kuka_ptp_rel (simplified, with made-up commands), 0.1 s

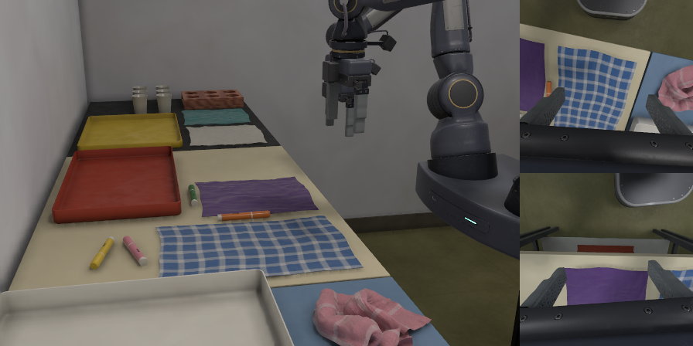R joints 15 -1 1 123 -24 56 -1, 310 -319 177, 0 0 -100, 0 100 0, 110. L joints -39 34 -6 80 -14 78 38, 445 -4 272, 0 0 -100, 0 100 0, 110. Torso joints 487. Base. Camera 930 1013 528, -28 -91 -31, -96 29 0

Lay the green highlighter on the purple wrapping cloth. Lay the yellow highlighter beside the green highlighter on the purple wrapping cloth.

R: PTP_REL {A1 0.01, A2 -0.11, A3 -0.01, A4 0.08, A5 0.01, A6 -0.01, A7 -0.04}
L: PTP_REL {A1 -0.06, A2 -0.08, A3 0.00, A4 0.10, A5 -0.02, A6 -0.02, A7 0.06}
SET_base({forward 19.4, left -18.4, turn_left -3.36})
